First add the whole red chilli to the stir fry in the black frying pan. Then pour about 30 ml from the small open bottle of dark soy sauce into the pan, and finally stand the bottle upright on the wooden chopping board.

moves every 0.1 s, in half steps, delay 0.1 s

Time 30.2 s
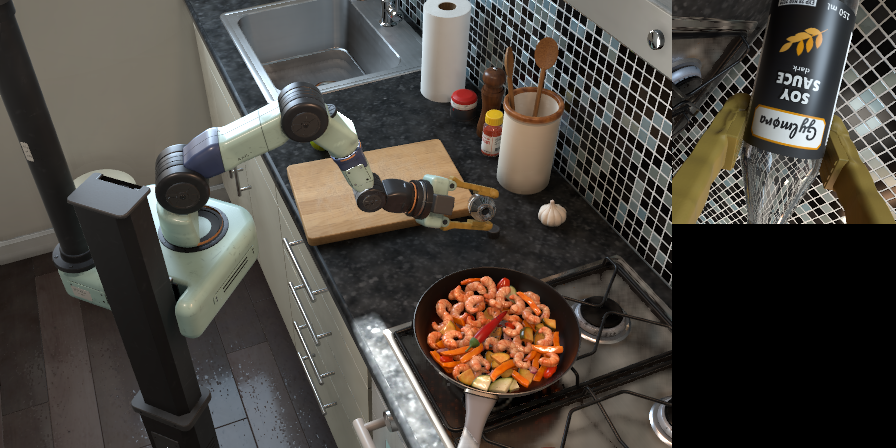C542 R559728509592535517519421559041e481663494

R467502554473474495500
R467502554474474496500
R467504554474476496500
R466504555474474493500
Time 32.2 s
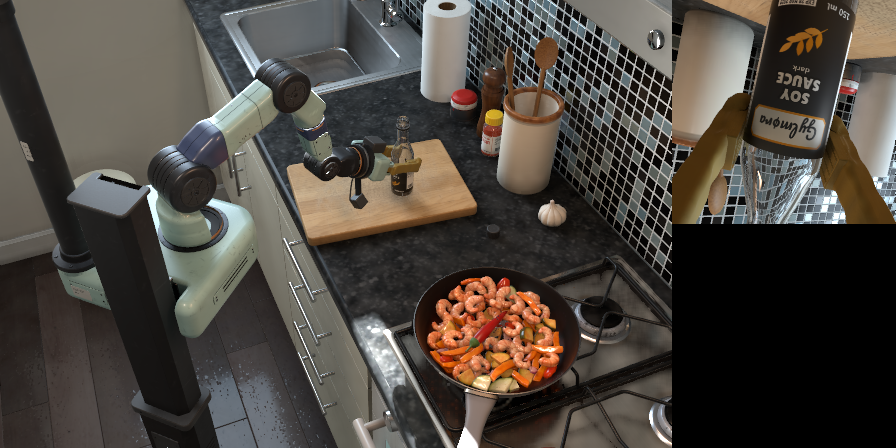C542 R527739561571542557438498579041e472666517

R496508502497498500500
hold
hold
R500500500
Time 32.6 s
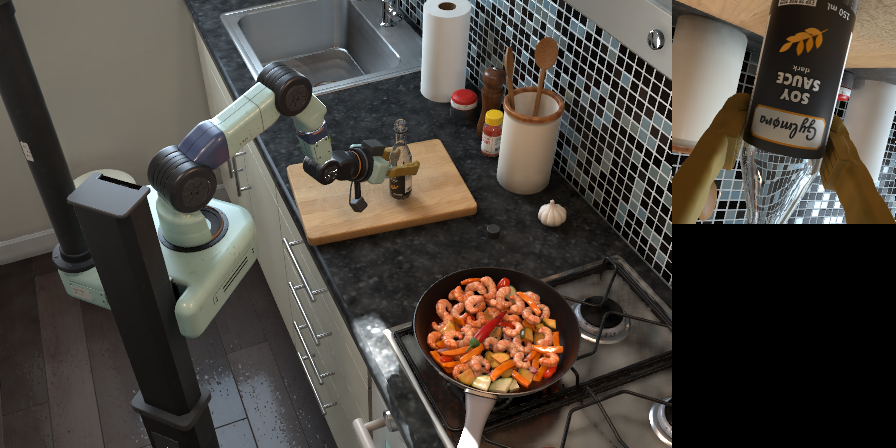C542 R526741561570542557437500578041e472668518

hold
hold
R500500500
R500504500
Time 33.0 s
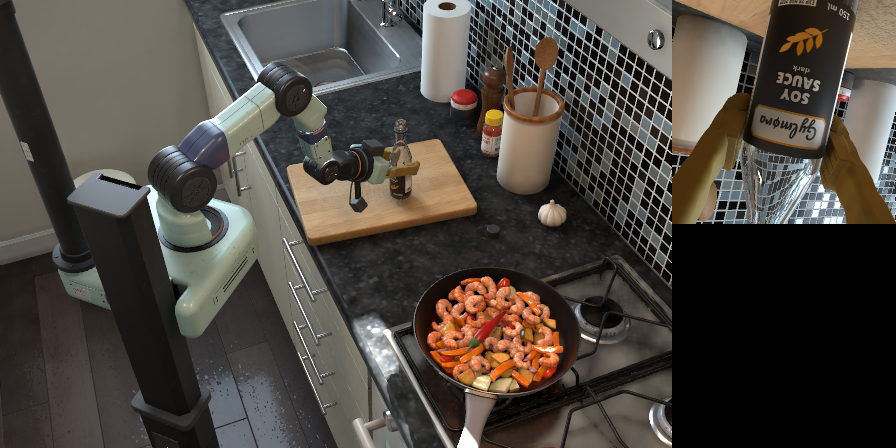C542 R526741561570542557437500578041e472668518

R498506499
R498506499
R500506500
R500506500
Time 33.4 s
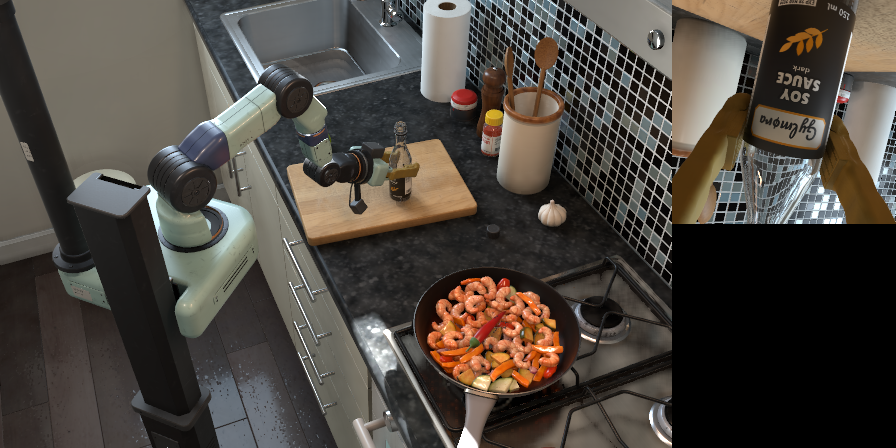C542 R526743561570542557437500578041e472669518

R500508500
R500500500
hold
hold
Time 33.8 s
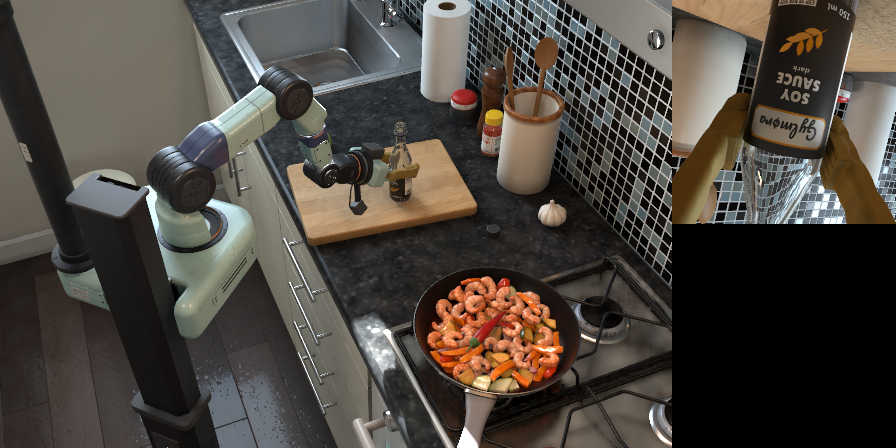C542 R526743561570542557437500578041e473670518

hold
hold
hold
hold
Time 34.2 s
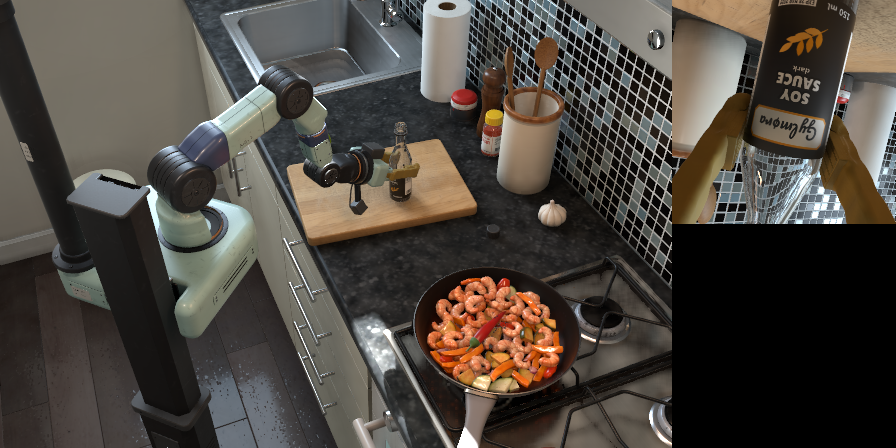C542 R526743561570542557437500578041e473670518

hold
R500500500500500500539
R498498499500502500500
R489494491
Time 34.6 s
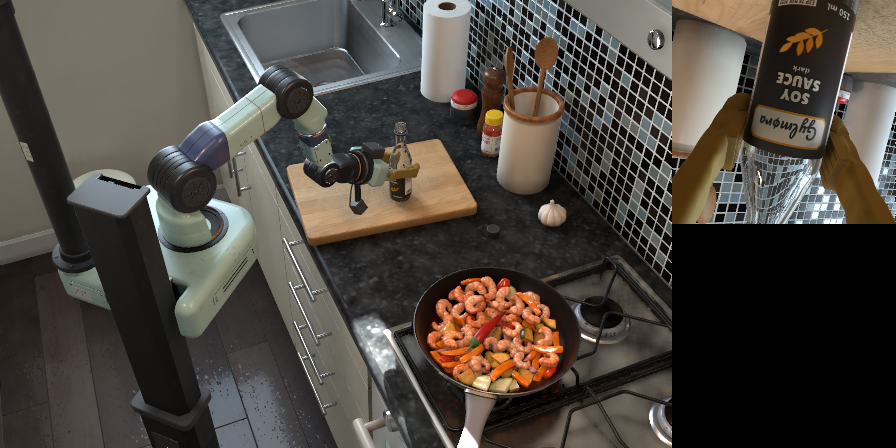C542 R526743561570542557437500578041e473670518

R477484480
R459470465
R444458455
R443450453
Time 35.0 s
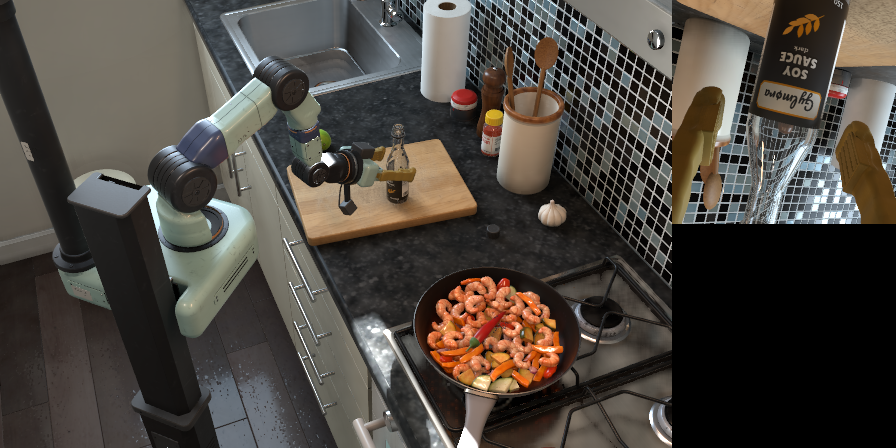C542 R520739556571543556438500578080e471665517

R450450460
R467462474
R482476484
R492490493
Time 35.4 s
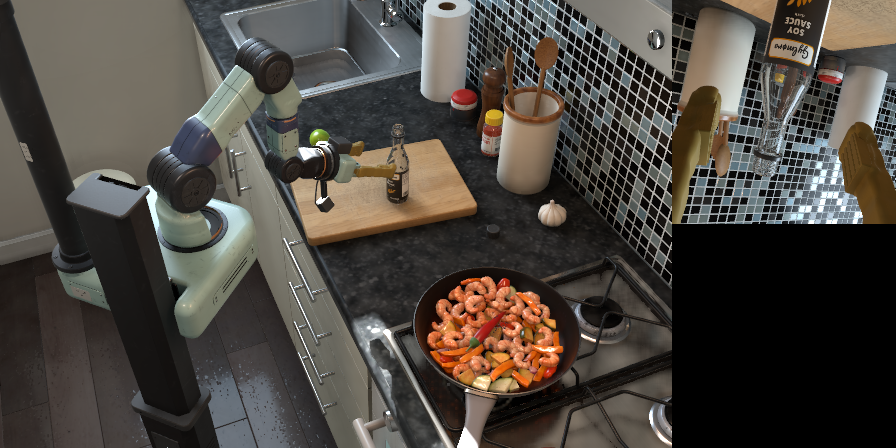C542 R510730549571543556438500578080e466654513

hold
R500500500
hold
hold
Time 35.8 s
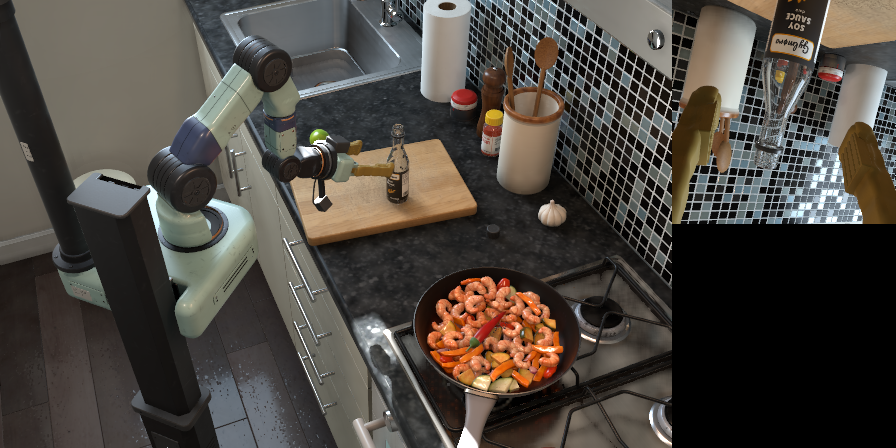C542 R510729548571542556438500578080e465653513

hold
hold
hold
hold
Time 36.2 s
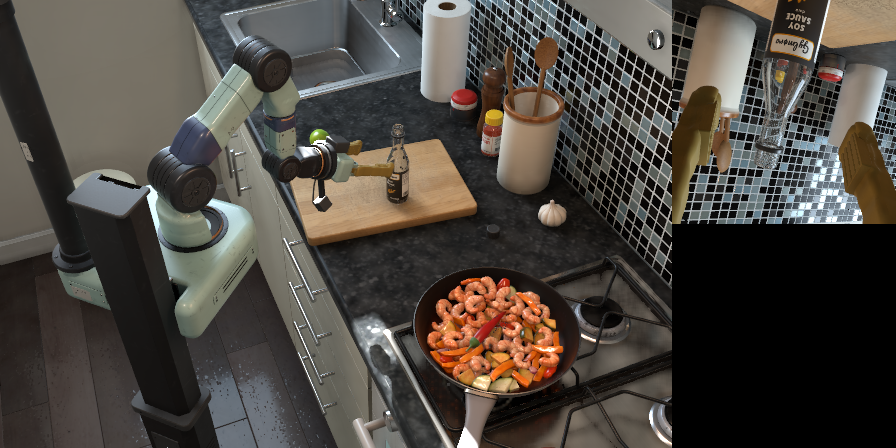C542 R510729548571542556438500578080e465653513

hold
hold
hold
hold
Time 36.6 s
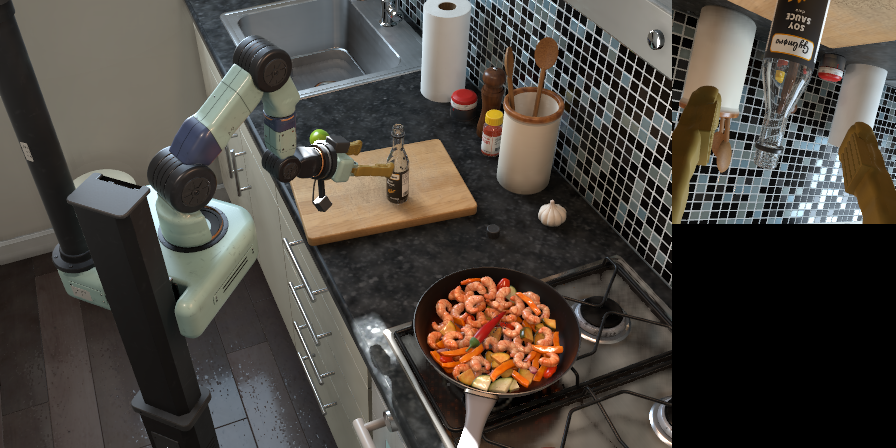C542 R510729548571542556438500578080e465653513

hold
hold
hold
hold
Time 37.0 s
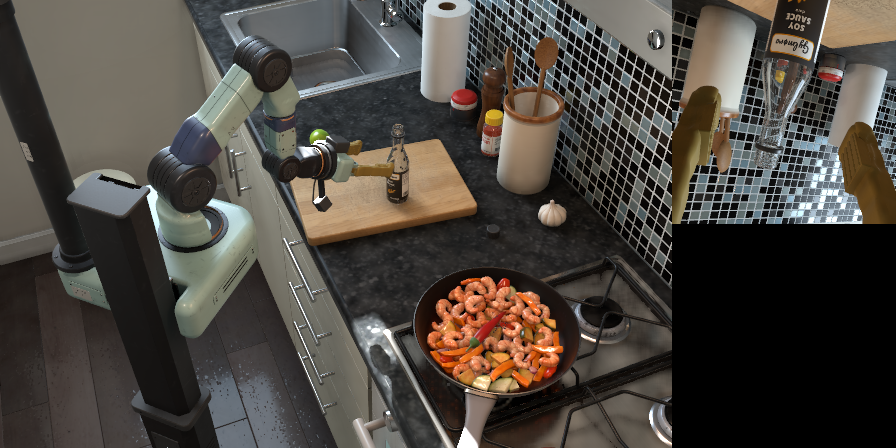C542 R510729548571542556438500578080e465653513

hold
hold
hold
hold
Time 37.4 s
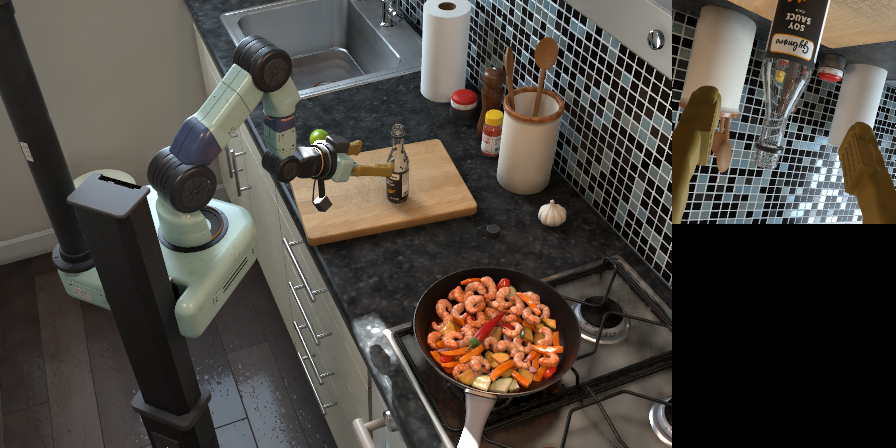C542 R510729548571542556438500578080e465653513

hold
hold
hold
hold
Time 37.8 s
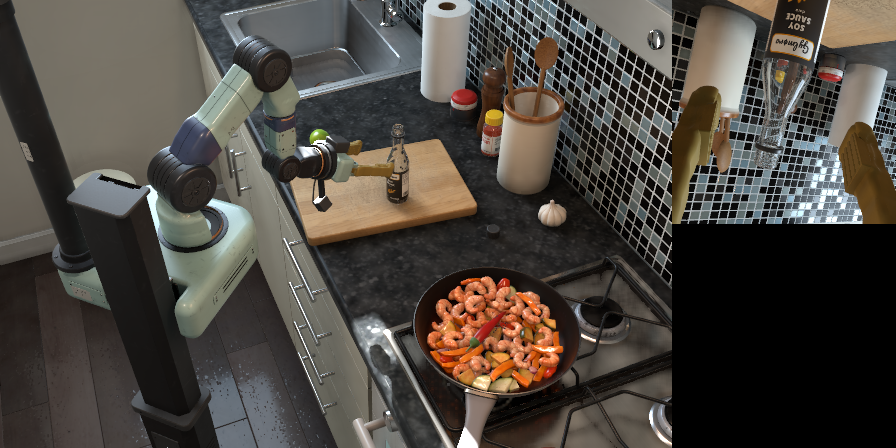C542 R510729548571542556438500578080e465653513

hold
hold
hold
hold
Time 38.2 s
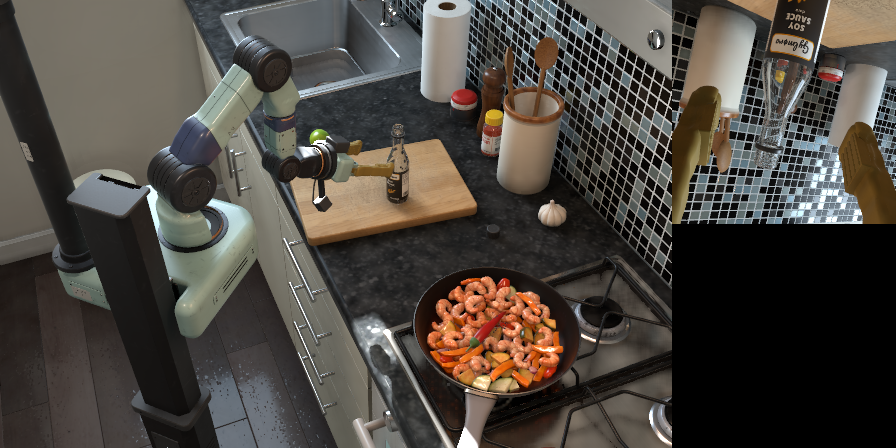C542 R510729548571542556438500578080e465653513

hold
hold
hold
hold
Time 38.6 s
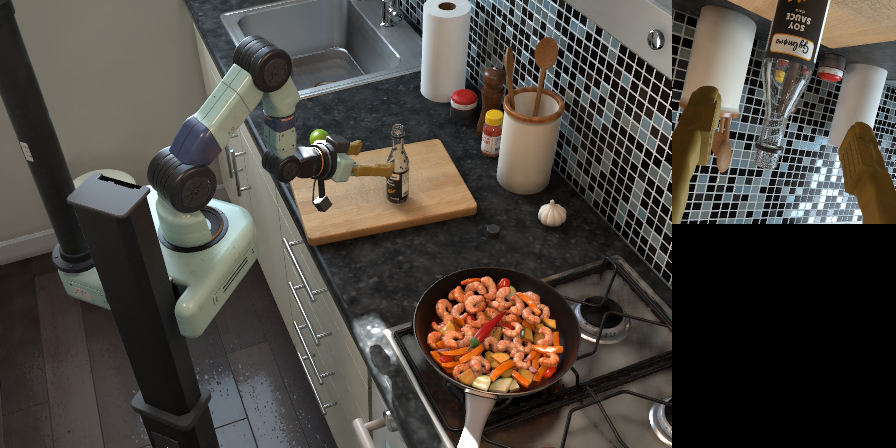C542 R510729548571542556438500578080e465653513

hold
hold
hold
hold
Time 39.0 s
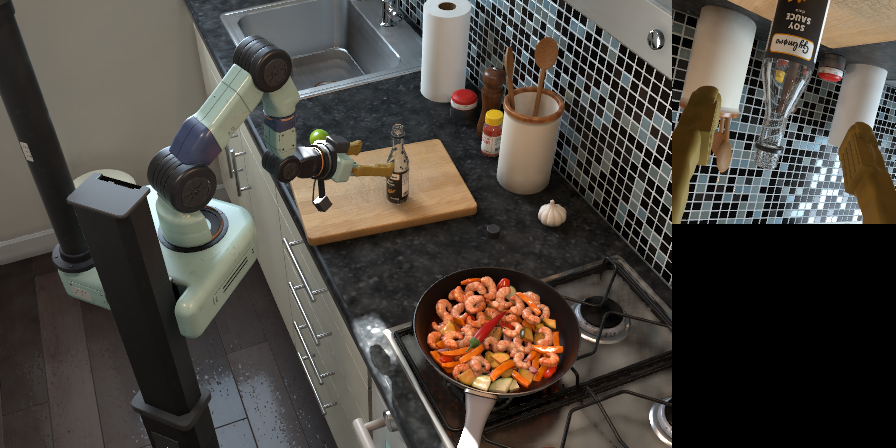C542 R510729548571542556438500578080e465653513

done
